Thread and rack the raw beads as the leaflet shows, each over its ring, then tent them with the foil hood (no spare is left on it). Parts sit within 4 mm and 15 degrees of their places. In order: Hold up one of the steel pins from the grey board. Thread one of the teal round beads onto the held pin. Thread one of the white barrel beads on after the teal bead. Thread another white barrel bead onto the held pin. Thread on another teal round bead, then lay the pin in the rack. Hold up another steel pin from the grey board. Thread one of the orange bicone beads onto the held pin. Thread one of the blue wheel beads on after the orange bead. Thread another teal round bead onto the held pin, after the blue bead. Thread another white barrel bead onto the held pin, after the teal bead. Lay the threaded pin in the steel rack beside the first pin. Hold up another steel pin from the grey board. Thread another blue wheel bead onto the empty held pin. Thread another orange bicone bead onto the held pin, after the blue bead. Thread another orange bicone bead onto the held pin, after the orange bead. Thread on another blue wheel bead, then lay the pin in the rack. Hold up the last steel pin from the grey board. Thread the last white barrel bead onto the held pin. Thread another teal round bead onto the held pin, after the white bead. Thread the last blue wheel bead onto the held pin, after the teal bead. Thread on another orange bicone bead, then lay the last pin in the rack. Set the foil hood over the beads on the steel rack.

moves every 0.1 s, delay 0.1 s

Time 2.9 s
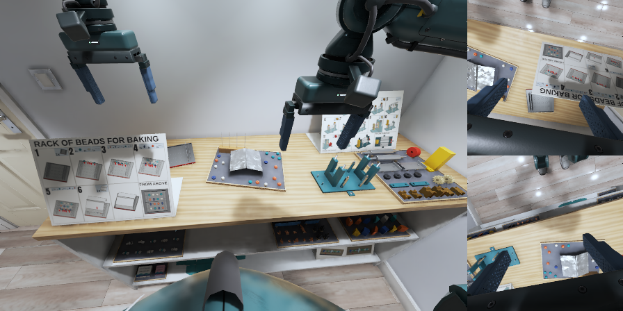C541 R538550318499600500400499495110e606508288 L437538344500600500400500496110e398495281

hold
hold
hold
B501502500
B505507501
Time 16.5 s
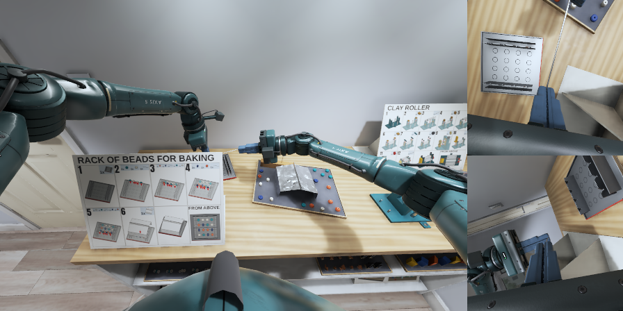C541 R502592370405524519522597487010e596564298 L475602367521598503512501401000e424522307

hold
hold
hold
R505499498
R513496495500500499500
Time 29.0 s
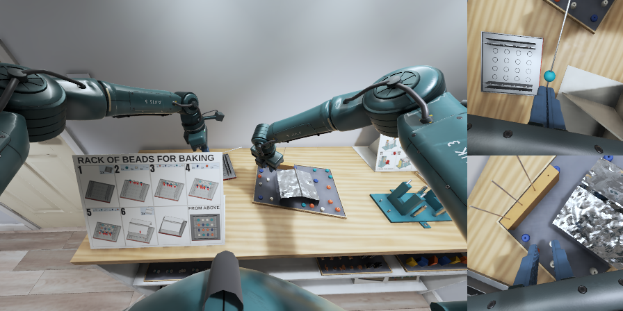C541 R534621372528592529569502427021e563528314 L475602367521598503512501401000e424522306

hold
hold
R500499500
hold
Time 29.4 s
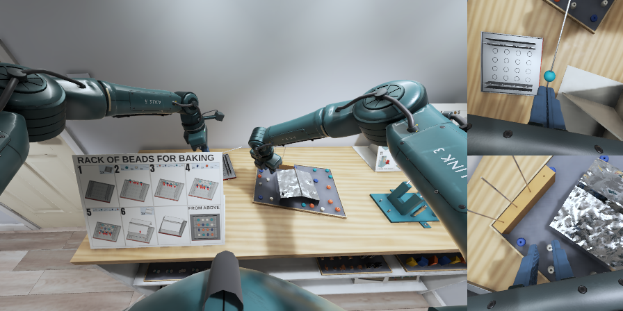C541 R534622372530591528568500427021e563530314 L475602367521598503512501401000e424522307

hold
R500507499e502509501
R499515498e504517501
R499525496e505526501
R499529496e504532500
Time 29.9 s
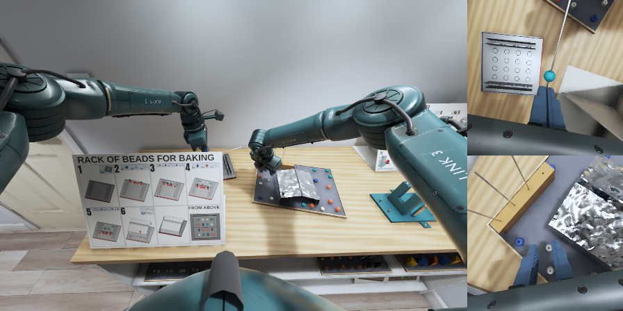C541 R534627372529591528568500427021e564536314 L475602367521598503512501401000e424522307

R500527497e503529499
R500517500e501520499
R500508500e499509500
hold
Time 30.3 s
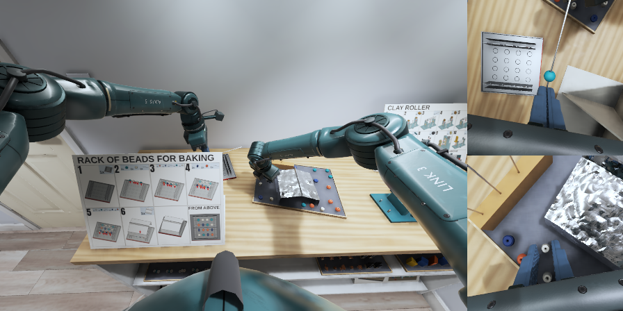C541 R534636371530592527568500427021e565545314 L475602367521598503512501401000e424522306

hold
hold
R500501500
R500501499
R500501499
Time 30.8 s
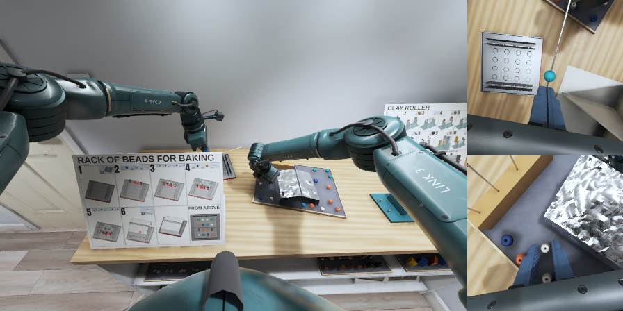C541 R534636371530591528568500427021e565545314 L475602367521598503512501401000e424522307

hold
hold
hold
hold
R500501500
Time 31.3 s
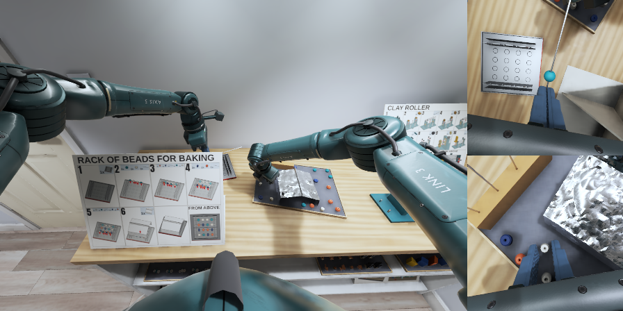C541 R534636371529591528568500427021e565545314 L475602367521598503512501401000e424522307

hold
hold
R500501500500500499490
hold
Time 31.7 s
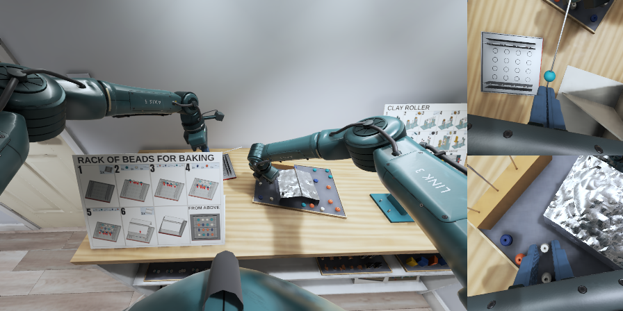C541 R534636371530591528568500427016e564545314 L475602367521598503512501401000e424522307

hold
R501501499
R501497499
R501489499500500501497
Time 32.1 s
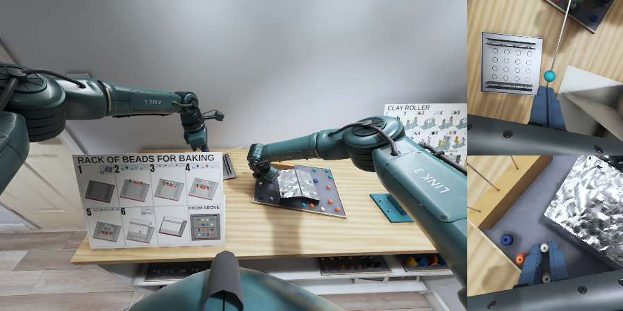C541 R534636371530591528568500427013e564545314 L475602367521598503512501401000e424522307

R497481501501499504500
R492477500503496509500
R488478499504493514500
R486481499504492516500
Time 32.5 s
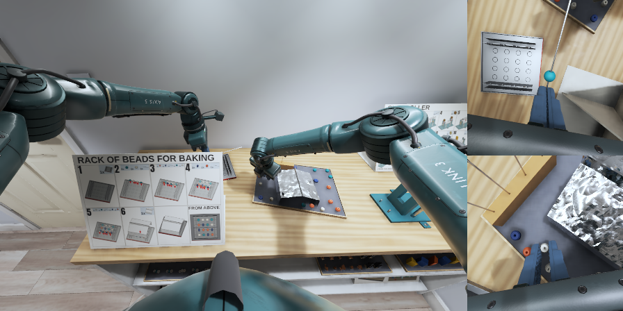C541 R531627371517593533571511431013e573538313 L475602367521598503512501401000e424522307

R487484499504492516500
R487485499504492516500
R488484499504492516500
R488483499504492516500
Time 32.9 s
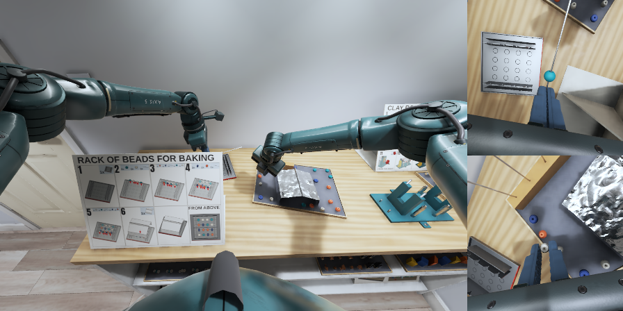C541 R526620370491592539574532441013e584536309 L475602367521598503512501401000e424522307

R490482499504492516500
R491482499505492517500e524499488
R491482498505492517500
R491482498504492516500
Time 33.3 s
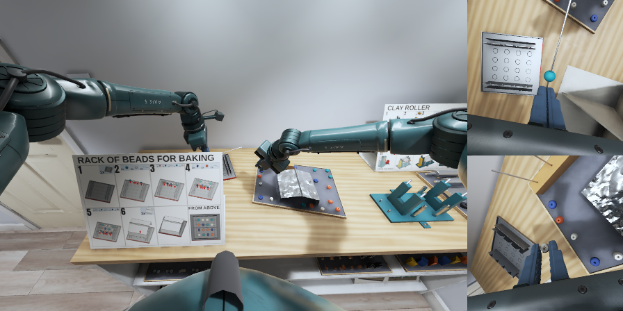C541 R522613370465584543570553452013e595535304 L475602367521598503512501401000e424522307

R491482499504492516500
R492482499504492516500
R492481499504492516500
R491481499505492516500
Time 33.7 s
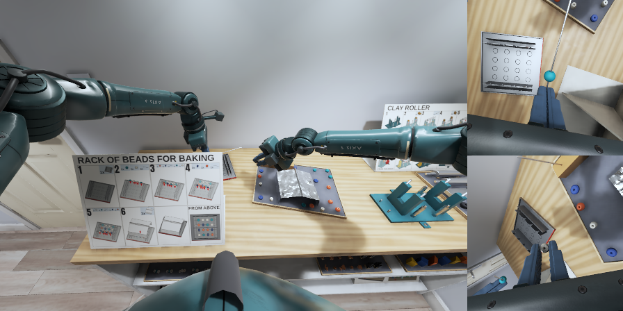C541 R518604369442570542560571464013e602539299 L475602367521598503512501401000e424522307

R491481500505492516500
R492482499505492516500
R492482499505492516500
R491482499505492516500
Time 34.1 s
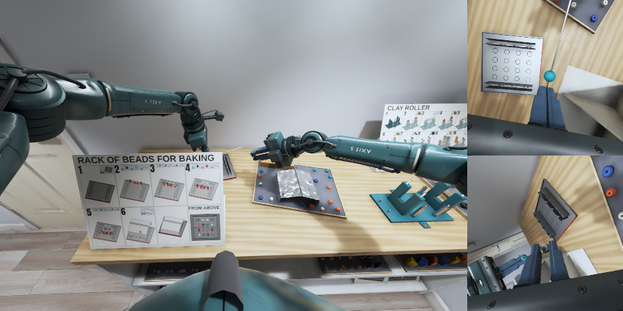C541 R515596369423551539545586475013e607551294 L475602367521598503512501401000e424522307

R490483499505492516500
R489487499505492516500
R489491498504493514500
R490496498503495510500
